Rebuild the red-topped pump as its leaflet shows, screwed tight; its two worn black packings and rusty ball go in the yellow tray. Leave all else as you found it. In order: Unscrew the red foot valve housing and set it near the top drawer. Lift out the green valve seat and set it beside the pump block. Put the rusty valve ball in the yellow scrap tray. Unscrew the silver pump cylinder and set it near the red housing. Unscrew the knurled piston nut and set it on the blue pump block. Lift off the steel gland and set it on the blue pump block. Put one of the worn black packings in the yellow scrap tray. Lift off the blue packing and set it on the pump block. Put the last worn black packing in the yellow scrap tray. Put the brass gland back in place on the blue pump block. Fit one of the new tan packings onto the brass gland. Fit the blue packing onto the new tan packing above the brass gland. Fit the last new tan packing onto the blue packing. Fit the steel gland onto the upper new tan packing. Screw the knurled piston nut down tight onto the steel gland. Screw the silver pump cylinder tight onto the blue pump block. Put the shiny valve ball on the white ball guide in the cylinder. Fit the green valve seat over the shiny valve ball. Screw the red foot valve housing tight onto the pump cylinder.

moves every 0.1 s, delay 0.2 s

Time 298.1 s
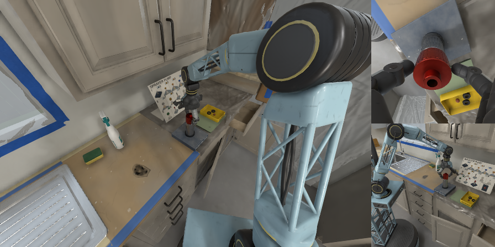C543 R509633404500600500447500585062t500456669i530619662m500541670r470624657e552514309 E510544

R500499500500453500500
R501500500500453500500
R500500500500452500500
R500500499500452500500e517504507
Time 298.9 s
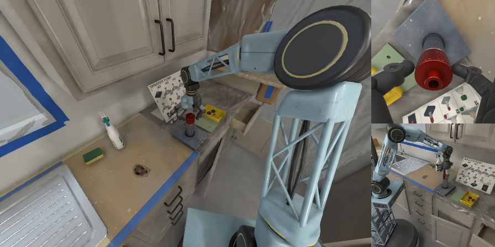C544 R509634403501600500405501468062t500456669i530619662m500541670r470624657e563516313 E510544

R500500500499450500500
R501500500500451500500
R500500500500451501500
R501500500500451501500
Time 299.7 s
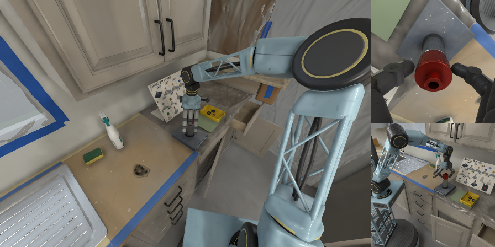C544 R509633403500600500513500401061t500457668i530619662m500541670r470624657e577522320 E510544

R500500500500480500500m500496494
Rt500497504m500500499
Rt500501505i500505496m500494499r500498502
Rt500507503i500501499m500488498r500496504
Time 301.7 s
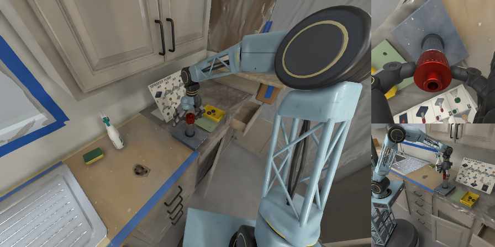C543 R509634403500600500400500491049t500462663i530606671m500535660r470596676e559515312 E510544

R502499502500548500500
R503499502500548500500
R503499502500548500500
R503499502500548500500
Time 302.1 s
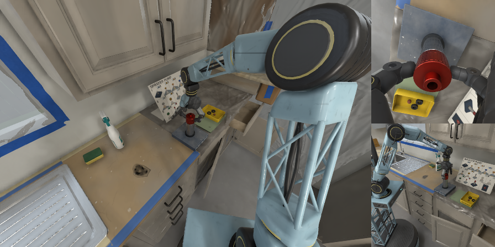C543 R508634403500600500416500555049t500462663i530606671m500534660r470596676e554514309 E510544

R503499501500548500500
R503499501499548500500
R503499501500548500500
R503499501500548500500
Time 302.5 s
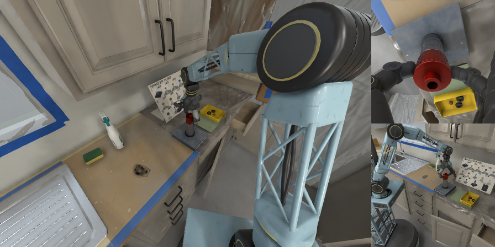C544 R508634403500600500468500595049t500462663i530606671m500534660r470596676e549514308 E510544

R503499500500548500500
R503499500500548500500
R503499500500548500500
R503499499500547500500
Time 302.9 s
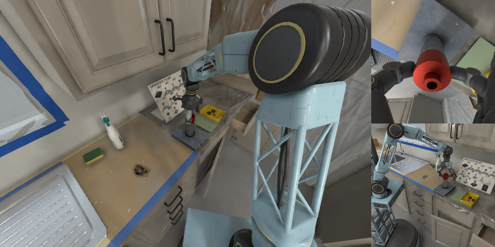C544 R509634403500600500534500594049t500462663i530606671m500534660r470596676e545513306 E510544

R503499499500547500500
R502499499500548500500t500511496m500485495r500499500
R502499499500548500500e494500497
R501499499500548500500
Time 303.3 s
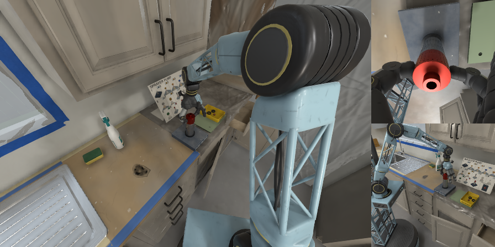C544 R509634403500600500584500554049t500461664i530606671m500533660r470596676e541513305 E510544

R501499499500548499500
R501499499500548499500
R501500500500548500500
R501499500500548500500
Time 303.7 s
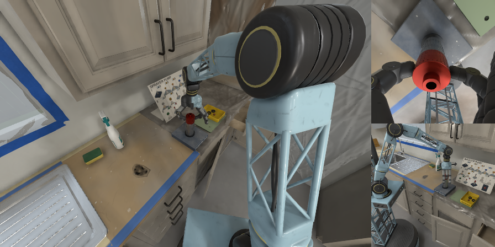C544 R509634403500600500599500489049t500461663i530606671m500533660r470595676e538513304 E510544

R501499500500547500500
R500500500500547500500t500507498i500501499m500491498
R500500500500547500500t500501500i500501500m500498500
R500500501500540499500t500499501i500501500m500500499
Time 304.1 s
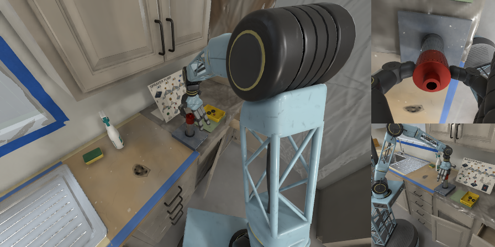C544 R509634403500600500572500430049t500461663i530606671m500533660r470595676e534513302 E510544

R500500501500523499500m500500499
R500500500500508500500t500499502
Rt500499502m500500501
R500500500t500495506m500503506
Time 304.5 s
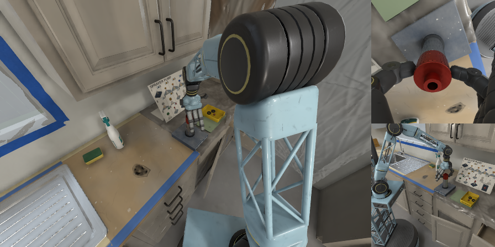C543 R509634403501600500534500406052t500460664i530607671m500536660r470595676e531513302 E510544

Rt500496506i500508494m500507513r500513493
Rt500499502i500511492m500506510r500520489
Rt500501499i500509493m500502504r500518490
R500500500500493500500i500515488r500514491
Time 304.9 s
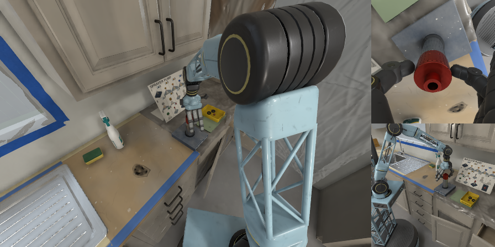C544 R509634403500600500534500406063t500456670i530607671m500542670r470601673e531513302 E510544

R500500500500477500500t500501498r500511491
R500500500500461500500t500500499r500509493
R501499500500454500500i500508492r500506495
R501499500500452500500i500505496
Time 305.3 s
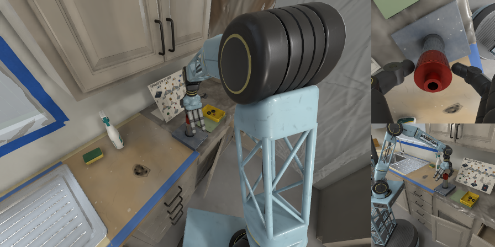C544 R509634403500600500552500414062t500457669i530619662m500542671r470620661e533513302 E510544

R500500500500452500500i500505496
R500500500500452500500i500505496r500502498
R500500500500453501500i500502498
R501499500500453501500
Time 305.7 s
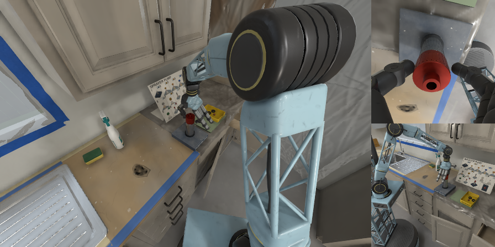C543 R509634403501600500594499465062t500457669i530623658m500542671r470622659e537513304 E510544

R501499500500452500500
R500499500500452500500
R499500500500452500500
R500500500500453501500
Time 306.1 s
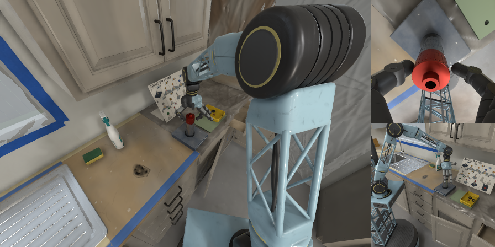C543 R509634403501600500595499531062t500457669i530625657m500542671r470623659e541513305 E510544

R500500500500452500500
R500500500500452500500
R500500500500452500500
R500500500500453501500
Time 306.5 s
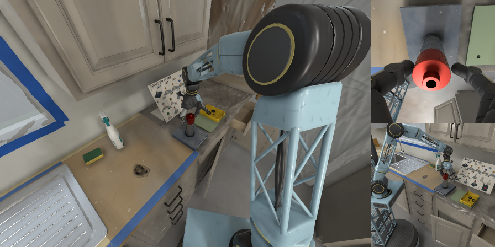C543 R509634403501600500556499583062t500457669i530625657m500542671r470623659e544513306 E510544

R500499500500453500500
R500500500500453500500
R500500500500452500500
R501500499500452500500
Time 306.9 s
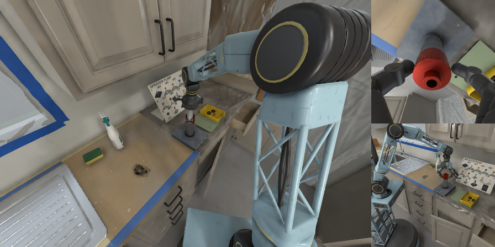C543 R509634404501600500493500600062t500457669i530625657m500542671r470623659e548514308 E510544

R500499499500452500500e515502506
R499500499500453500500
R500500501499453500500
R501500500499452500500
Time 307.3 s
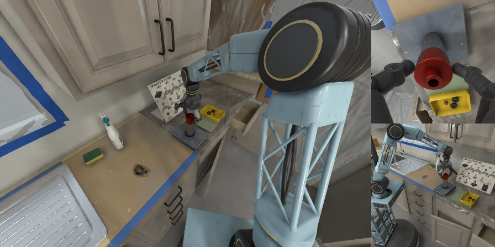C543 R509634403501600501432500574062t500457669i530625657m500542671r470623659e554514310 E510544

R500499500500452500500
R500500499500452501500
R500500499500453501500
R501500500500453500500
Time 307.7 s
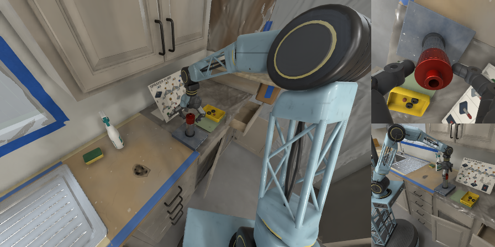C544 R509634403501600500401501516062t500457669i530625657m500542671r470623659e559515312 E510544

R501500500500452500500
R500500500500452500500
R500500500500451500500
R500500500500451500500
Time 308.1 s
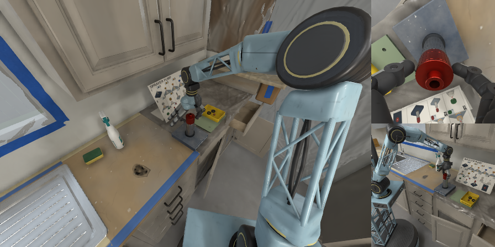C543 R509634403500600500413500451062t500457669i530625657m500542671r470623659e565517314 E510544

R500499500500450500500
R501500500500450500500
R501500500500450500500
R500500499500451500500t500500499r500502498
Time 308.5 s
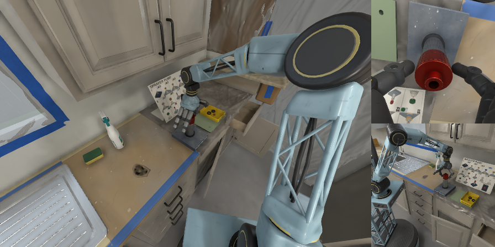C543 R509634403501600500464500407062t500457669i530625657m500542671r470623659e571520317 E510544

R500500500500452501500t500503494m500496494
R500500500500453501500t500504492m500495492
R501500500500464500500t500504493m500496492
R500500500500482500500m500496494
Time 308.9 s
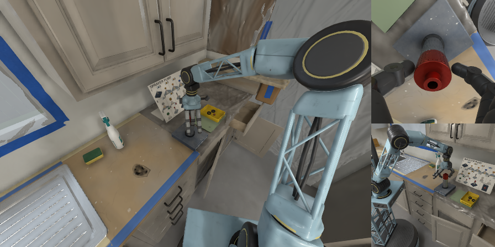C543 R509634403500600500531500405057t500459666i530625657m500539668r470622659e579523321 E510544

Rt500499502m500495496
R500499499t500498505m500499500
Rt500510503i500496504m500484496r500500499
Rt500522496i500493506m500470488r500497503
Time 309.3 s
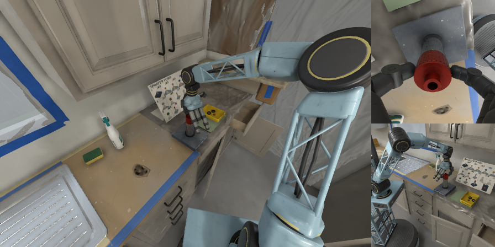C544 R509634403500600500553500415053t500460662i530625657m500536661r470622659e581525322 E510544

Rt500529490i500493506m500463481r500494505
R500500500500511500500i500492506r500493505
R499500499499528499500t500527486i500492506m500464479r500492506
R499500499499542499500i500492506r500493505
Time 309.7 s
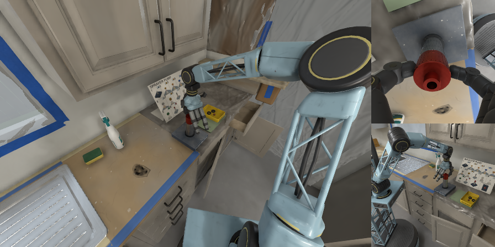C544 R509634403500600501552501415048t500462665i530618662m500533661r470617664e581524321 E510544

R499500500499548500500i500492505r500493505
R499499500500549500500i500492505m500464480r500496503
R499499500500550500500i500492505
R499499501500550499500i500492504r500500499
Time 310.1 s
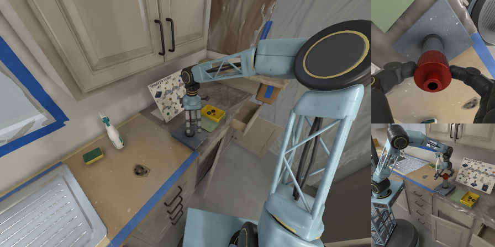C543 R509634403500600500497500400047t500463664i530608670m500534661r470608670e573520318 E510544

R499499501500550499500
R499499502500550500500
R499499502500550500500t500525488i500495502m500464481
R500499503500549500500
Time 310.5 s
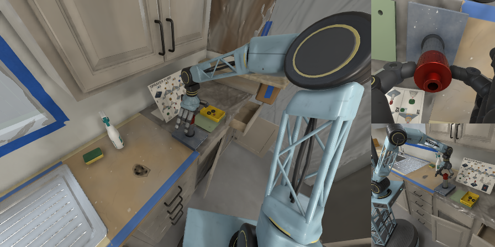C543 R509634403500600500434500425047t500463663i530599674m500534660r470603673e566517314 E510544

R500499503500548499500
R501499503500548499500
R501499503500548499500
R502499503500548500500
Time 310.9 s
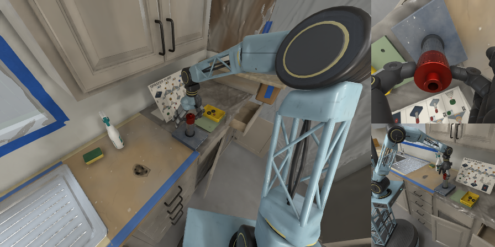C543 R509634403500600500402500483047t500463663i530595676m500534660r470602674e559515312 E510544

R502499503500548500500
R502499503500548500500
R503499503500548499500
R503499503500549499500t500526487m500464482
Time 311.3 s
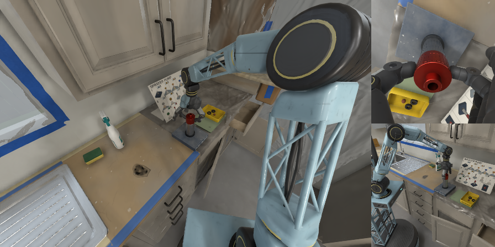C543 R508634403500600500412500547047t500463663i530595676m500534660r470602674e554514310 E510544

R504499503499549500500
R504499502500548500500
R505500502500548500500
R505499501499548500500
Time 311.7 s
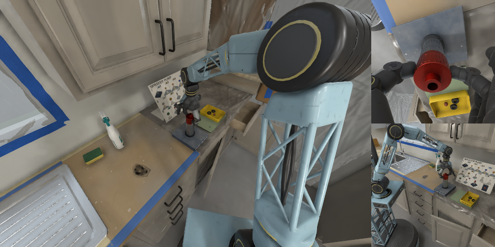C543 R508634403500600500461500592047t500463663i530595676m500534660r470602674e550514308 E510544

R505499501499548500500
R505500501499548500500
R505499500500548500500m500465484
R505499500499548500500
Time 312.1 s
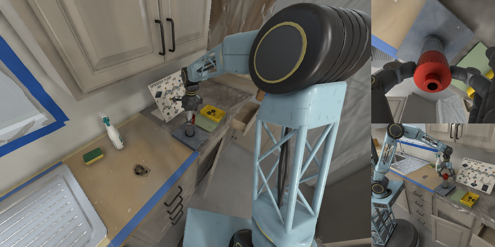C544 R508634403500600500525499597047t500463663i530595676m500534660r470602674e545513306 E510544

R505500499499548500500e494500498
R504500499499549500500e495500498
R504500498500548500500
R504500498500547500500
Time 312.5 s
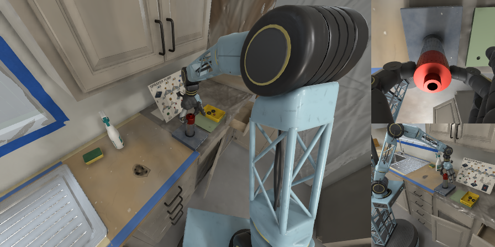C544 R509634404501600500580499560047t500463663i530595676m500534660r470602674e542513305 E510544

R503500498500543500500
R503500498500537501500
R502500498500531501500
R502500498500526500500
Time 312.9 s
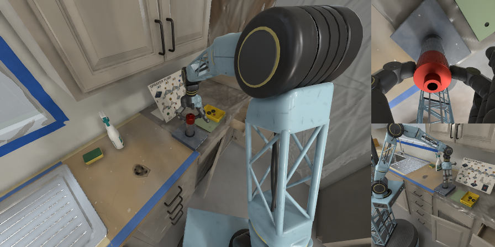C544 R509634404501600500600499502047t500463663i530595676m500534660r470602674e538513304 E510544

R502500498500523500500
R501500498500520500500t500527486m500466485
R501500498500517501500
R501500498500515500500
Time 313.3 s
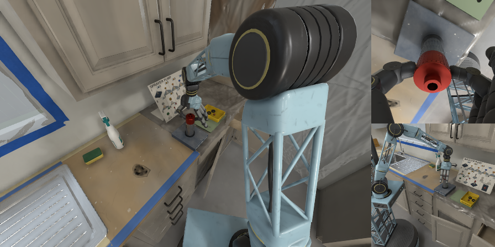C544 R509634404501600500594499466047t500463663i530595676m500534660r470602674e536513304 E510544

R501500498500515500500
R501500498500514500500
R501500498501513501500
R500500498501512501500
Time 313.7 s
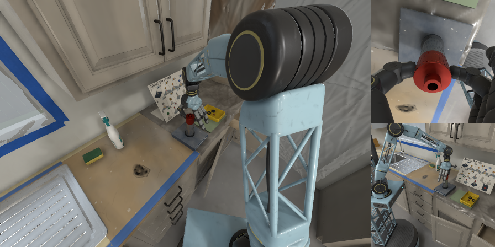C544 R509635403501600500585499447047t500463663i530595676m500534660r470602674e535514303 E510544

R500499498500513500500
R500500499500513500500
R500500499500513500500
R500499499501513500500
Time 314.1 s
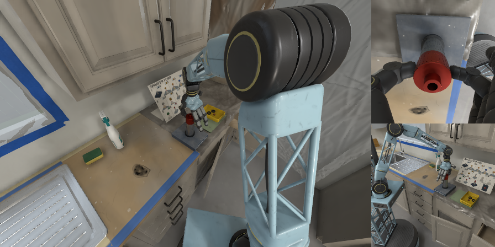C544 R509635403501600499574499433047t500463663i530595676m500534660r470602674e533514303 E510544

R500500499501511500500
R500500499500499500500
hold
hold
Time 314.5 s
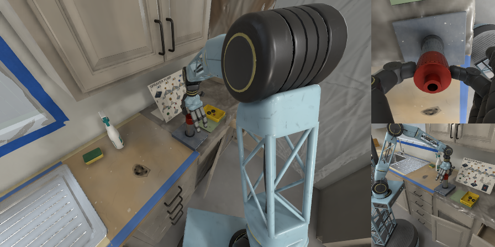C544 R509634404501600500564499423047t500463662i530595676m500534661r470602674e533514303 E510544

hold
hold
R499500499501503501500t500526486m500466486
R500500499501505501500
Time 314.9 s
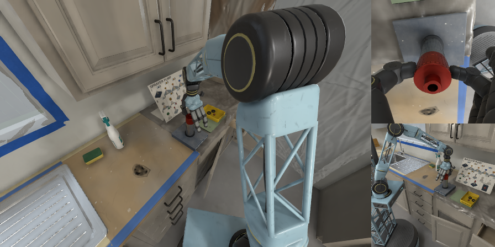C544 R509635404501600499567499426047t500464662i530595676m500534661r470602674e533514303 E510544

R500499499501504501500
hold
hold
R499500499501499501500t500514494m500481495r500503498
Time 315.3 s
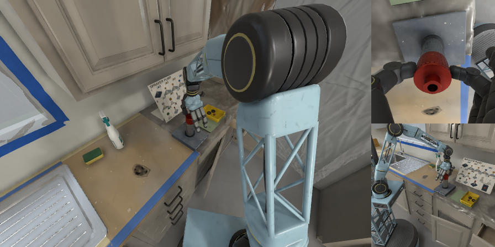C544 R510635404500600500565499424047t500464662i530595676m500534661r470602674e533514303 E510544

R499500499501497501500t500501500m500499501r500501500
R499500499501497500500t500499501
R499500499m500501500r500501499
Rt500501501
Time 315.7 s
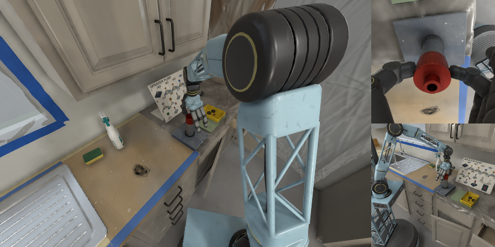C543 R509634404500600500567500426050t500461663i530595676m500535662r470602674e533514303 E510544

R499501499500500501500t500500502i500502499m500501500
Rt500495507i500507497m500505507r500506497
Rt500491510i500518490m500510514r500514491
Rt500493508i500520488m500508512r500517488
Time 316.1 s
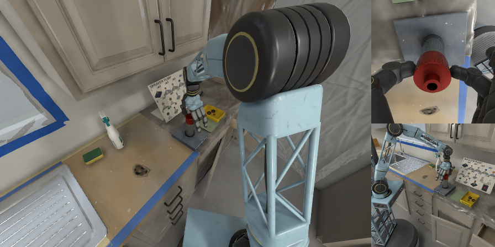C543 R509634403500600500567500426055t500459666i530597675m500538663r470603673e533513303 E510544

Rt500497503i500516489m500502505r500514490
R501496500t500501499i500512491r500510492
R501490500i500509493m500498499r500506495
R501479500500498500500r500504496
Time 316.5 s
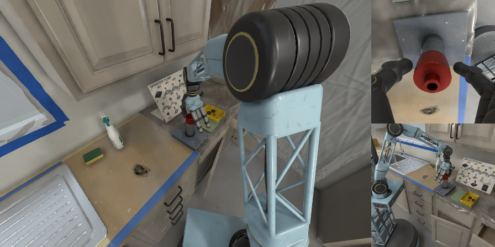C544 R509634403500600500568500426069t500453674i530618662m500545674r470620661e534513303 E510544

R503468498500496500500r500502498
R507458494500488500500t500501499r500502498
R515454488500476500500r500505496
R520456484500466500500
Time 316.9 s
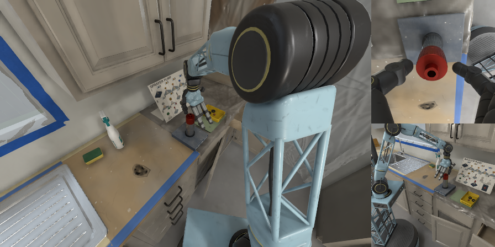C544 R511623402500600500573500431066t500454672i530624657m500544674r470621660e536511298 E510544

R524464481500461500500r500502498
R521476483500464500500
R516487488500474500500
R509496493499485500500
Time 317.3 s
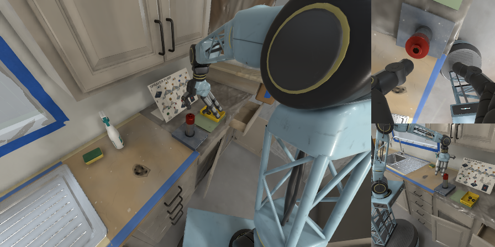C543 R519608396499600501596501474066t500455672i530624657m500544674r470625657e544506288 E510544

hold
hold
hold
hold
